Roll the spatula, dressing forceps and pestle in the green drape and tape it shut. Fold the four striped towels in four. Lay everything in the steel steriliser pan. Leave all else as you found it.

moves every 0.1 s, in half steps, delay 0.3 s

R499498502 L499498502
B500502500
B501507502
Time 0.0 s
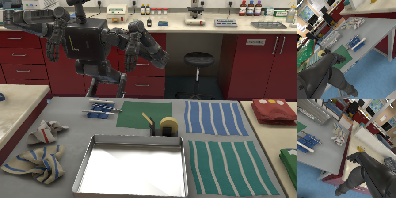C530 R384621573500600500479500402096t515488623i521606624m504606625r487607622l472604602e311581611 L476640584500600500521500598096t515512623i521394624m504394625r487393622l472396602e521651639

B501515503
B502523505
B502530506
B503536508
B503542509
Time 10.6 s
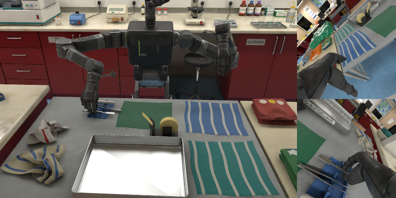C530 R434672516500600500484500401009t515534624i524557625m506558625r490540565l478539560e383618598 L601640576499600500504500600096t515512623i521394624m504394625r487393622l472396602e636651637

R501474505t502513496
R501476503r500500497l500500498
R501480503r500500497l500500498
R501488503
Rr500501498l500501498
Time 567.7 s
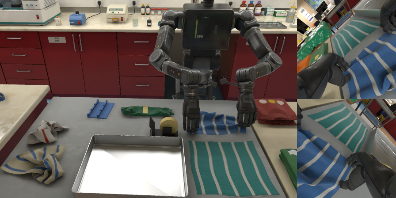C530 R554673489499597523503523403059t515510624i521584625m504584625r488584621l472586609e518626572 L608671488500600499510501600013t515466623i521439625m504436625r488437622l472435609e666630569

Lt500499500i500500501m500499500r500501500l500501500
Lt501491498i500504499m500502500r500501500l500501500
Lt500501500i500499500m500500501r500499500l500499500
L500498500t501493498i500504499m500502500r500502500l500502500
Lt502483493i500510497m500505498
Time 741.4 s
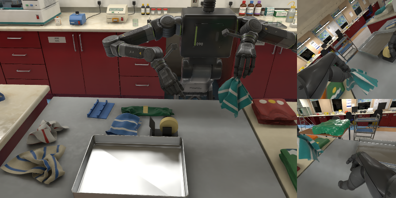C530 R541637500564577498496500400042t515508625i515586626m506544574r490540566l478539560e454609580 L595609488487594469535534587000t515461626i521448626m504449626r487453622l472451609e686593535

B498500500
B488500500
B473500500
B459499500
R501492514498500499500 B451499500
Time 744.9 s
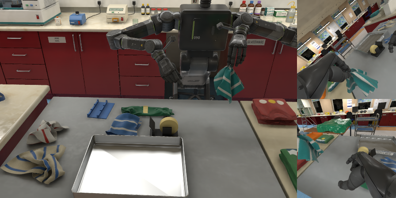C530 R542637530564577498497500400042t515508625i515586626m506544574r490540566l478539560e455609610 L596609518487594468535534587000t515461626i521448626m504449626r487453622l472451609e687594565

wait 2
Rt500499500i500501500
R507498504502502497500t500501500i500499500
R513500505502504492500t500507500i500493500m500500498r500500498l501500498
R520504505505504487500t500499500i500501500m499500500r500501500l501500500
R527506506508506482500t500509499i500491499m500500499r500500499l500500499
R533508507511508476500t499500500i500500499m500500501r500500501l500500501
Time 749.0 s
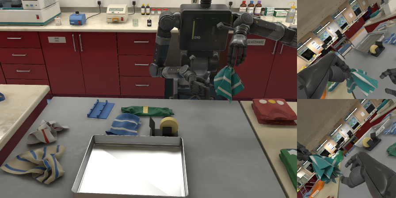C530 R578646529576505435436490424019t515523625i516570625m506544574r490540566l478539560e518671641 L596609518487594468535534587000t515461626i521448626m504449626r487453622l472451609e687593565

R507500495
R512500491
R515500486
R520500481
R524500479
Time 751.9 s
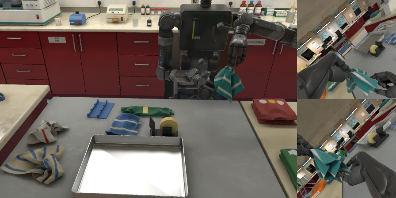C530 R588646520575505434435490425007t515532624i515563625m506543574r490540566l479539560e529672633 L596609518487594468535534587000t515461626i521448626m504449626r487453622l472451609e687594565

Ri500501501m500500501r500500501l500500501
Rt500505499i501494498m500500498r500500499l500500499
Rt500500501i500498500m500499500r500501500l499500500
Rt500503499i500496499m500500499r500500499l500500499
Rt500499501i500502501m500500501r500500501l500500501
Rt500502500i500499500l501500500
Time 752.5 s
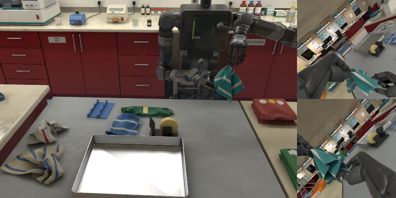C530 R588646520575505434435490425000t515536624i516556624m507544573r490540565l479539559e529672633 L596609518487594468535534587000t515461626i521448626m504449626r487453622l472451609e687594565

Rt501506498i501495498m500500499r500500499l501500499
Rt500503500i500497500m500500501r499500500l501500500
Rt500502501i500499501l500500501
Ri500499501r500500501
Rt500504500i501496500
Rt500506500i501495500
Rt500507499i501495499
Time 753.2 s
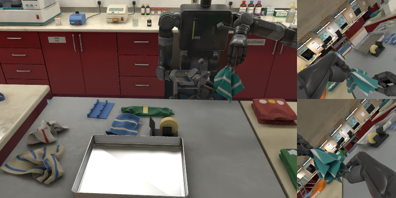C530 R588646520575505434435490425000t515539624i516554625m507544574r490540566l479539559e529672633 L596609518487594468535534587000t515461626i521448626m504449626r487453622l472451609e687594565

Rt500508499i501493498
Rt500507497m500500499
Rt501512495i501489496m500500497r500500498l500500498
Rt501517493i502485494r500500497l501500497
Rm500500497r500500497
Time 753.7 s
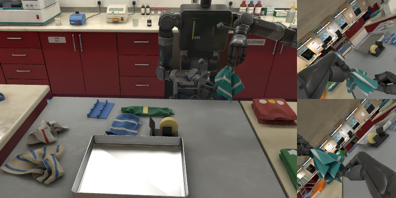C530 R588646520575505434435490425000t515539626i517553626m507544575r490540566l479539560e529672633 L596609518487594468535534587000t515461626i521448626m504449626r487453622l472451609e687594565

Rt502520494i503486494m500500497r500500497l501501497
Rm500500497r500500497
Rm500500497r500500497l500500498
Rt501518494m500500497r500500497l500500498
Rm500500497l500500498
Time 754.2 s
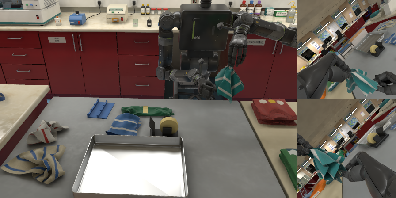C530 R588646520575505434435490425000t515540625i517552626m507544570r490540562l479540556e529672633 L596609518487594468535534587000t515461626i521448626m504449626r487453622l472451609e687594565

Rm500500497r500501497l500501498
Rm500500497l500501498
Rm500501498
Rm500501498r500501499l500501499
R496496502503498499500l500501499
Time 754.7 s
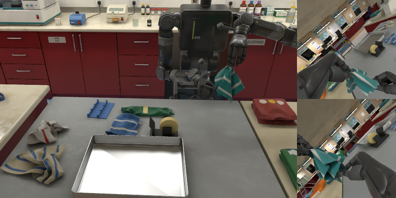C530 R588646520575505434435490425000t515541625i518553626m507544565r490540559l479540553e529672633 L596609518487594468535534587000t515461626i521448626m504449626r487453622l472451609e687594565

R492492502506496501500r499501499
R488488500507494504500r499501499
R484484500509492508500
R478482501516488509500r500501499
R476476502519486511500
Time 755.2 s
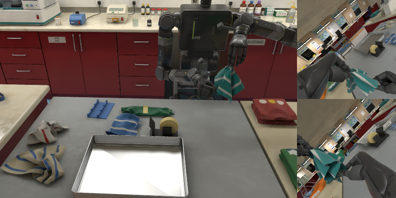C530 R588646520576506435436491424000t515541625i518553626m507545563r490542557l478542551e527672631 L596609518487594468535534587000t515461626i521448626m504449626r487453622l472451609e687594565

R474472501520484514500
R474470501522482515500
R475470499522482515500
R475470499523482513500
R478468499523482513500
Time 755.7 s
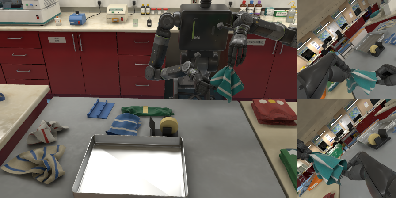C530 R583641520581522446445497416000t515541625i518553626m507545563r490543556l478542551e505665615 L596609518487594468535534587000t515461626i521448626m504449626r487453622l472451609e687594565

R478466499522482515500
R479466500521484516500
R479466500518486517500e459440447
R481464501509488521500e467444453
R481462501499492525500e476452461
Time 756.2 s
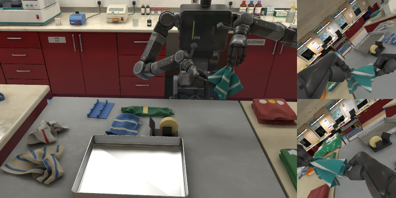C530 R578636520584538462457506410000t515541625i518553626m507545563r490543556l478542551e493654603 L596609518487594468535534587000t515461626i521448626m504449626r487453622l472451609e687594565

R483462502493494528500e485458466
R485460503490496529500e489460466
R486460501490496529500e489460466
R487460499490496529500
R487458499490496529500
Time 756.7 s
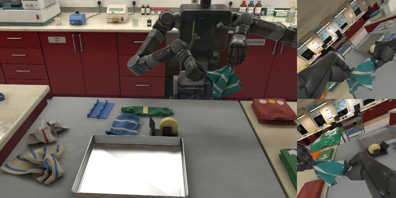C530 R573628520578556471463504407000t515542625i518553626m507545563r490543556l478542551e486642592 L596609518487594468535534587000t515461626i521448626m504449626r487453622l472451609e687593565

R487456499490496529500
R487456499490496529500
R489456498490496529500
R490456497490496529500
R490454497491494527500
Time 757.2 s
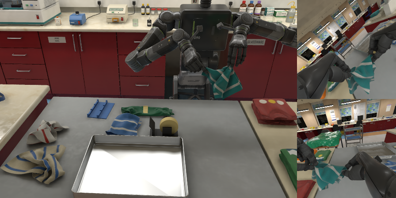C530 R569619520563571468467487406000t515542625i518553626m507545563r490543556l478542551e485632584 L596609518487594468535534587000t515461626i521448626m504449626r487453622l472451609e687593565

R490456497490496525500
R492460498491496523500
R494468499493498519500
R496476500496498514500
R497486501498498508500
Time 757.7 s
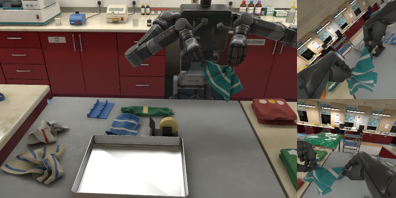C530 R565609518546581464476473407000t515542625i518553626m507545563r490543556l478542551e485621576 L596609518487594468535534587000t515461626i521448626m504449626r487453622l472451609e687593565

hold
R499496502499500502500
hold
hold
hold
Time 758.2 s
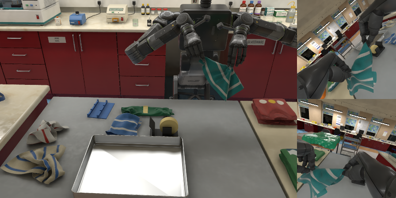C530 R564604518538584462481467408000t515542625i518553626m507545563r490543556l478542551e486616574 L596609518487594468535534587000t515461626i521448626m504449626r487453622l472451609e687593565

hold
R501498503
hold
hold
R501498503 Lm500505497
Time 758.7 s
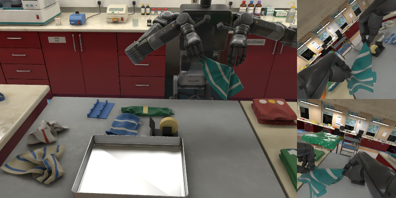C530 R564604518538584462481467408000t515542625i518553626m507545563r490543556l478542551e486616573 L596609518487594468535534587000t515461626i521448626m504449626r487453622l472451609e687593565

Lt502484494i500508497
Lt500499499i500491502m501511489r501502498l501501500
Lt500524502i499468503m502515471r504513480l507508492
Lt500540501i496453500m503510457r504513459l512515475
Lt499544498i496460496m501498462r501502453l507510459
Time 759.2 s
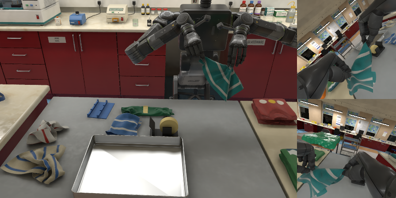C530 R564604518538584462481467408000t515542625i518553626m507545563r490543556l478542551e486616573 L596609518487594468535534587000t515461625i521448626m504449626r487453622l472451609e687593565

Lt500530495i495477495r499494470l499500463
Lr499495489l498496480
Lm500499498l500498494
Lr500499499l500500498
Li500499500
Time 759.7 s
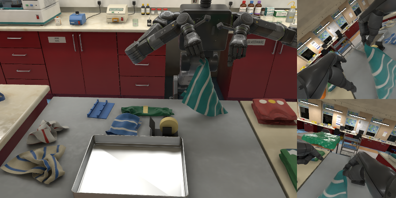C530 R564604518538584462481467408000t515542625i518553626m507545563r490543556l478542551e486616573 L596609518487594468535534587063t515507625i517400626m506458577r491463570l480464568e687593565

hold
Lr499499499l500499499
hold
hold
Lr500499499
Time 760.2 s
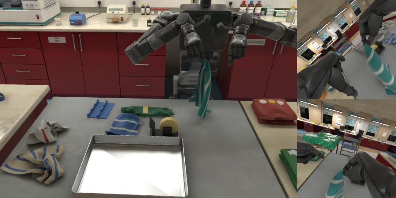C530 R564604518538584462481467408000t515542625i518553626m507545563r490543556l478542551e486616573 L596609518487594468535534587071t515512623i515395624m506457575r491461568l479462561e687593565

hold
hold
hold
hold
hold
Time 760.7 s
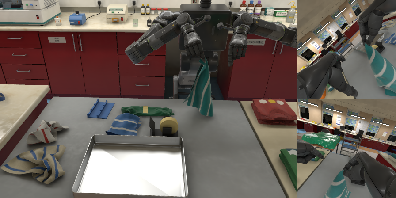C530 R564604518538584462481467408000t515542625i518553626m507545563r490543556l478542551e486616573 L596609518487594468535534587071t515512623i515395624m506457575r490460566l479461560e687593565

hold
hold
hold
hold
R501494503499502502500 L502500504501498503500
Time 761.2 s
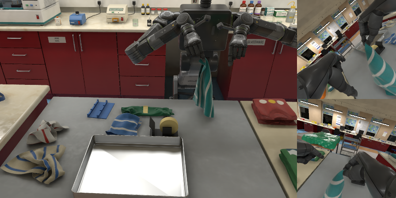C530 R564604518538584462481467408000t515542625i518553626m507545563r490543556l478542551e486616573 L596609518487594468535534587071t515512623i515395624m506457575r490460566l479461560e687593565

R501490503499504502500 L505500503501498505500t500498501i500501500
R503486502498508503500 L509502505502496508500
R503482502497510505500e514478483 L512504507504494509500t500496502i500502501
R504476500495512509500 L517508507505494512500
R503474499496516511500 L518508508505492515500t500496501i500501500
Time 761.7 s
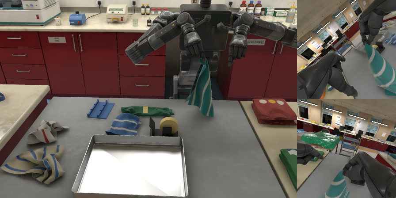C530 R564604518537584461480466408000t515542625i518553626m507545563r490543556l478542551e487615573 L596610518486594469534534588070t515512623i515397624m506457575r490460566l479461560e688594565

R503474499496516511500 L518510508506492517500t500496501i500503501m500500499l500500499
R503472499497518510500 L518510508506490517500t500491502i500508502m500500497r500500498l500500498
R503472499497518510500 L518510508506490517500t500498500i500502500m500499500r500501500l500500499
R504472500496516511500 L517508510506492517500t500498500i500502500m500499500r500500499
R503472499496516511500 L518510508506492517500t500503499i500496499m500500501r500500501l500500501
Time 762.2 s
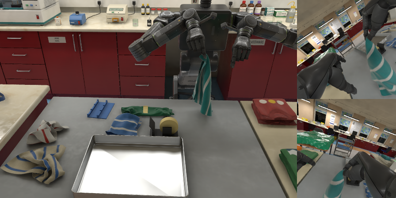C530 R565599517526585455472462412000t515542625i518553626m507545563r490543556l478542551e492609567 L600612519477593471525534591062t515506625i515401626m506457574r490460566l479461560e692597569

R504472500496516511500e527460481 L518510508507492516500t500499499i500501499
R506472501497516510500e515430486 L518510508505490515500t500498499
R504474500496516511500e500402493 L517510510506490517500t500497499i500503499
R503472499494518510500e500382500 L517510510506490517500t500495500i500504500
R500472500495518509500e503384506 L517510510506492517500t500494500i500505500
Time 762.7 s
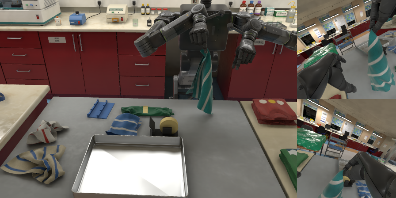C530 R565592516512585449464456418000t515542625i518553626m507545563r490543556l478542551e500601562 L604615521466590474513532594058t515503625i515404626m506456574r490460566l479461559e698602575

R502472501497516510500e513390510 L516510509504492516500t500494500i500505500
R501472498497516510500e520400514 L518512508507492516500t500495500i500505500
R503472499497516510500e528406516 L516510509507492516500t500499500i500501500
R501472498497518510500e535418515 L517510507506492517500t500494500i500505500r500500499
R500476500497516510500e531436513 L514508508505492515500t500498500i500502500r500499500
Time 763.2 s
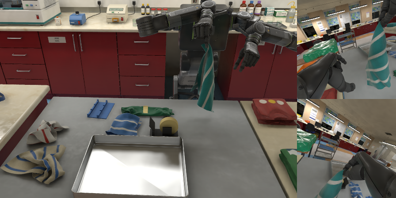C530 R566586515495584445456449426000t515542625i518553626m507545563r490543556l478542551e502570563 L609618523454585476501528596045t515494624i515412625m506456574r490460566l478461559e704605583

R500480500498512508500e530450512 L512508507505492512500t500498500i500502500
R500484500497508505500e522464510 L509504505502494508500t500493500i500507500m500500499r500500499l500500499
R499486502498506503500e516472509 L504504505501496505500t500499500i500502500m500500501r500501500l501500500
Lt500494500i500507500m500500499r500500499l501500499
L500498504501500503500t500502500i500499500m500500501r500500501l500500501
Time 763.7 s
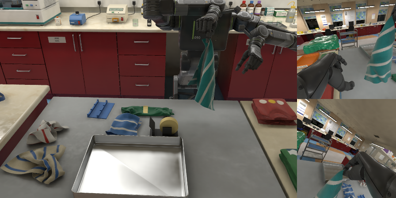C530 R566581515482581445451444433000t515542625i518553626m507545563r490543556l478542551e508557566 L612620524446581477492523597040t515490624i515415625m506456574r490459566l478461559e708607588

hold
L499498502500500500500
Lt500501500
hold
hold
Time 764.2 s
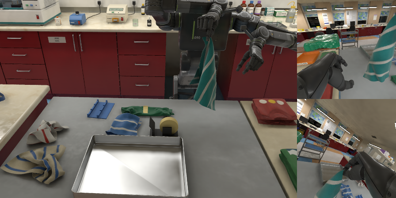C530 R566579514480581444450443435000t515542625i518553626m507545563r490543556l478542551e510553567 L613621525443579476489521597034t515487624i515420625m506457574r490460566l479461560e709607590

hold
R496498502 L494496503
hold
hold
R496498502
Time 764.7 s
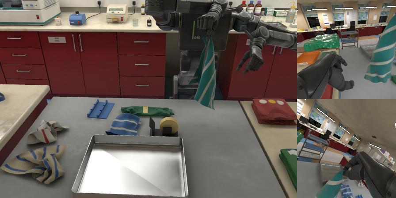C530 R566579514480581444451443435000t515542625i518553626m507545563r490543556l478542551e510553567 L613621525444579476489521597036t515488624i515419625m506457574r490460566l478461560e709607590

hold
hold
hold
hold
hold
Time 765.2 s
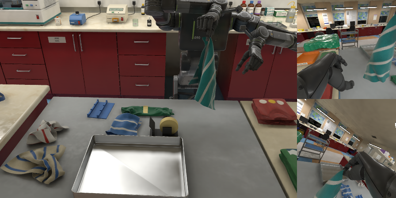C530 R566579514480581444451443435000t515542625i518553626m507545563r490543556l478542551e510553567 L612620525444579476489521597036t515488624i515419625m506457574r490460566l478461560e708607589

hold
hold
hold
hold
hold
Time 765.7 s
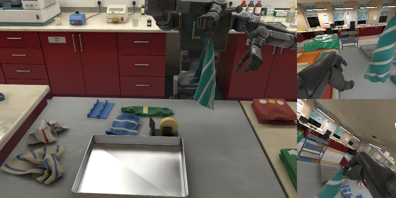C530 R566579514480581444451443435000t515542625i518553626m507545563r490543556l478542551e509553567 L612621525444579476489521597036t515488624i515419625m506457574r490460566l478461560e708607589

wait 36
R498498503500496500500e495494504 L497498501
R497498505500492500500e490488510 L497500501501500503500
R494498506498488499500e479484516 L496500500501502505500
R494498506498484499500e474486517 L494500499500502507500t500499500
R496498507500478500500e464482523 L492500498502502508500
R495498509500472500500e458480529 L492502498502502508500i500501500
R495498509500470500500e452490528 L492504498501504510500
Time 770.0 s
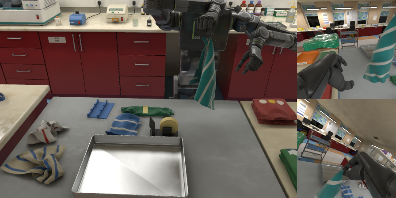C530 R566579515482580443454442433000t515542625i518553626m507545563r490543556l478542551e507552569 L612621524442578477489521597036t515488624i515419625m506457574r490460566l478461560e709608589

R494498510501470498500e448504523 L493504496501504510500t500499500
R495500509501470498500e447514520 L493504496503502511500
R493498508500470500500 L493502496503502511500
R493500508500470500500 L492504498503504511500t500495500i500505500m500500499r500500499l501500499
R493498508500470500500 L493502496501504510500t499500500i499500500m500500499r499500500l501500500
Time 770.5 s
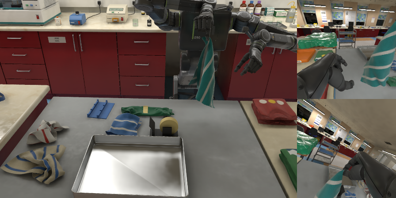C530 R566579516495580441470442424000t515542625i518553626m507545563r490543556l478542551e497549574 L610622523436574480490518598035t515487624i515420625m506457574r490460566l478461560e709609591

R493498508500470500500 L493502496501502510500t499500500i499500500m500499500r499500500
R494498506500470500500 L493502496503502511500t500501500i500499500m500500501r500500501
R494500506501472498500 L490504497503504511500
R496500507499470497500e456522528 L490504497503504511500t500499500i500501500
R495498509498470499500 L492504498501502510500
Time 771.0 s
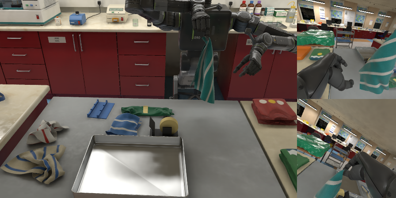C530 R565580517510581442490442419000t515542625i518553626m507545563r490543556l478542551e484554580 L609623522429568483491516598032t515486624i515421626m506456574r490460566l479461560e709610592

R493498508500470500500 L493502496501502510500t500499500r500500499
R494498506500470500500 L493502496503502511500
R494498506500470500500 L493502496503504511500i500501500
R494500506500472500500 L493504496503504511500
R494498506501472498500 L493504496501504510500t500499500i500501500
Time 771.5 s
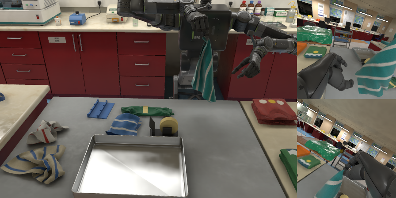C530 R565580519524581446510442419000t515542625i518553626m507545563r490543556l478542551e474559586 L607624521423562486492513599031t515485624i515422626m506456575r490460566l479461560e709612592

R497498505501470498500 L493504496501502510500
R497498505500470500500 L493504496503502511500i500501500
R494500506500470500500 L493504496502502513500t500495500i500505500m500500499l500500499
R496500507500470500500e486502520 L492504498502504513500t500499500i500501500
R494498506500470500500e489498519 L493504496501504510500l500499500
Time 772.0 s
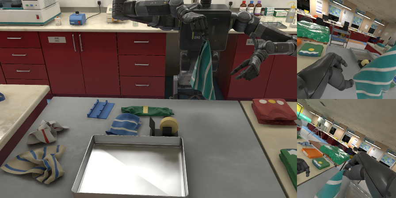C530 R564580520537581454530443424000t514542625i518553626m507545563r490543556l478542551e467565592 L605625520417555490494510599030t515484624i515422626m506456575r490460566l479461560e708614593

R497498505500470500500e490502513 L493502496501502510500t500501500i500499500l500500501
R495498504500470500500 L493502496503502511500
R497498505500470500500 L493502496503502511500t500499500i500501500
R497498505498472499500 L493506496503504511500
R497500505498470499500 L493506496503504511500i500501500
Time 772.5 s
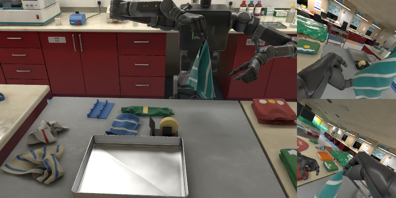C530 R564580522547581465548443433000t514542625i518552626m507545563r490543556l478542551e463566596 L603626519412547493496508600028t515483624i515424626m506456574r490460566l479461560e708616592

R497500505500470500500 L493504496501502510500
R497498505500470500500 L493502496501502510500t500499500i500501500
R499498506500470500500 L493502496503502511500
R498498508500470500500 L493504496503504511500
R499498506500470500500e514520476 L492504498503504511500t500499500
